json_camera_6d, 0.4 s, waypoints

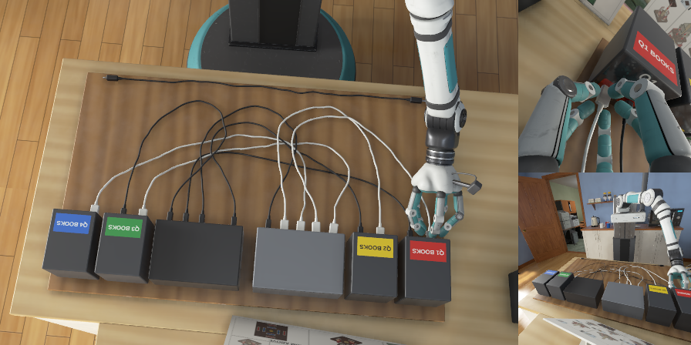R 379 125 1379, -7 98 20, -94 -13 32, 29, tips 0 -23 146, 20 -6 145, 13 18 146, -13 17 146, -21 -7 146. Base. Camera 1412, 0 -31 -95
{"arm": {"position": [0.379, 0.125, 1.379], "rotation": [-0.343, 0.170, -0.924, -0.937, -0.132, 0.324], "gripper": 0.029, "thumb": [0.000, -0.023, 0.146], "index": [0.020, -0.006, 0.145], "middle": [0.013, 0.018, 0.146], "ring": [-0.013, 0.017, 0.146], "little": [-0.021, -0.007, 0.146]}, "base": [0.000, 0.000, 0.000]}

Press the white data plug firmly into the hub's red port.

{"arm": {"position": [0.381, 0.113, 1.381], "rotation": [-0.343, 0.161, -0.926, -0.937, -0.130, 0.324], "gripper": 0.035, "thumb": [0.000, -0.025, 0.146], "index": [0.023, -0.007, 0.146], "middle": [0.014, 0.021, 0.146], "ring": [-0.016, 0.021, 0.146], "little": [-0.024, -0.008, 0.147]}, "base": [0.000, 0.000, 0.001]}
